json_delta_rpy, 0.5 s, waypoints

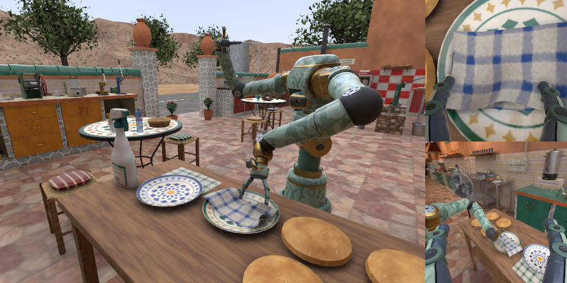R 368 -91 1307, -8 99 -7, 100 8 2, 83, tips 0 -50 96, 0 49 97. L 352 356 843, 32 52 -80, 62 -75 -24, 78, tips 0 45 98, 0 -43 98. Camera 509 889 1167, -8 -96 -28, -100 8 0

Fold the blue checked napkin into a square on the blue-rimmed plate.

{"right": {"position": {"x": -0.1, "y": 0.1, "z": 0.0}}, "left": {"position": {"x": 45.4, "y": 8.3, "z": 16.7}, "rotation": {"roll": -9.5, "pitch": -8.1, "yaw": 0.8}, "thumb": {"thumb_x": 0.0, "thumb_y": 0.3, "thumb_z": -1.2}, "index": {"index_x": 0.0, "index_y": -1.9, "index_z": -2.1}}}
